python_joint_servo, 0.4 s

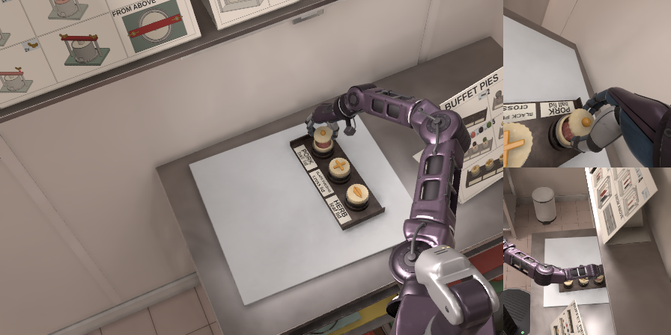R joints 69 107 -97 70 131 -35 -42, 268 -665 92, 0 -1 -100, 96 -28 0, 46, tips 13 11 105, 20 69 106, 5 69 105, -8 34 50, -18 34 45. Torso joints 686. Base. Camera 239 305 1374, 14 -55 -83, -99 -12 -9
arm.servo_j([1.210, 1.876, -1.698, 1.221, 2.292, -0.615, -0.726])
arm.gripper.move(0.046)
arm.move_thumb(0.013, 0.011, 0.105)
arm.move_index(0.020, 0.069, 0.106)
arm.move_middle(0.005, 0.069, 0.105)
arm.move_ring(-0.008, 0.034, 0.050)
arm.move_little(-0.018, 0.034, 0.045)
torso.move(0.686)
base.move(0.000, 0.000, 0.000)

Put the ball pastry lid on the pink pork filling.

arm.servo_j([1.214, 1.874, -1.711, 1.225, 2.299, -0.605, -0.729])
arm.gripper.move(0.030)
arm.move_thumb(0.012, 0.016, 0.105)
arm.move_index(0.020, 0.066, 0.106)
arm.move_middle(0.005, 0.066, 0.104)
arm.move_ring(-0.008, 0.035, 0.049)
arm.move_little(-0.017, 0.034, 0.046)
